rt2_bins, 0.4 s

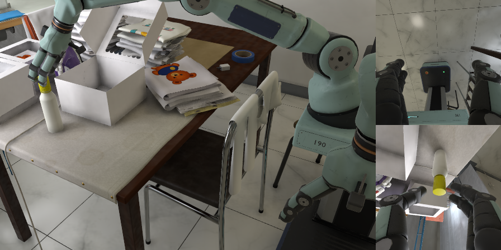R 404 -1011 219, 17 -47 -87, 94 34 0, 55, tips 0 -40 177, 15 38 178, -15 38 178. L 609 -77 235, 0 0 -100, 0 -100 0, 152, tips 0 92 177, 15 -91 178, -15 -91 178. Camera 1060 -113 710, -72 -41 -56, -49 87 0

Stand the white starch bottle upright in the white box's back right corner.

0 131 121 107 128 128 128 190 128 134 127 128 123 128 128 123 128 128 128 128 128 128 128 0 128 128 128 128 128 128 128 128 128
